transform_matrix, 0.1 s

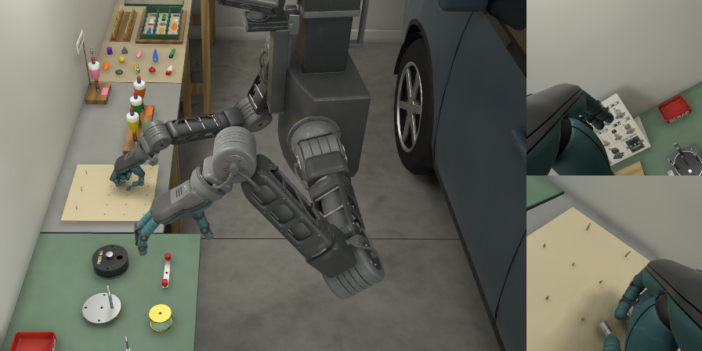R 526 -228 21, -1 0 -100, 99 -16 -1, 11, tips 17 28 107, 18 66 108, 6 44 75, -10 40 66. L 382 529 552, 0 0 -100, -100 0 0, 96, tips 15 12 123, 21 -106 124, 4 -106 125, -13 -107 122. Base. Camera 375 1339 1389, -14 -75 -65, -99 15 4
right matrix: 0.157 0.987 -0.011 0.526 0.988 -0.157 0.005 -0.228 0.003 -0.012 -1.000 0.021; gripper: 0.011; thumb: 0.017 0.028 0.107; index: 0.018 0.066 0.108; middle: 0.006 0.044 0.075; ring: -0.010 0.040 0.066
left matrix: -0.001 -1.000 0.000 0.382 -1.000 0.001 0.001 0.529 -0.001 0.000 -1.000 0.552; gripper: 0.096; thumb: 0.015 0.012 0.123; index: 0.021 -0.106 0.124; middle: 0.004 -0.106 0.125; ring: -0.013 -0.107 0.122
base: 0.000 0.000 0.000

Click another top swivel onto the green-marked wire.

right matrix: 0.181 0.983 -0.008 0.526 0.984 -0.181 -0.002 -0.222 -0.003 -0.008 -1.000 0.008; gripper: 0.012; thumb: 0.018 0.028 0.107; middle: 0.006 0.044 0.074
left matrix: -0.001 -1.000 0.000 0.382 -1.000 0.001 0.000 0.529 0.000 0.000 -1.000 0.551
